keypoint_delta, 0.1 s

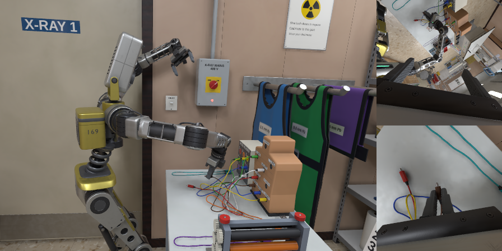R 128 516 1113, -22 95 20, 50 -7 86, 11. L -23 -7 1373, 28 62 -73, 73 -64 -26, 110. Base. Camera 1385, 1 23 97, 100 -4 0

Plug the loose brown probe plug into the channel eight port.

R482468501520504503499503488 L500500500 B500500500
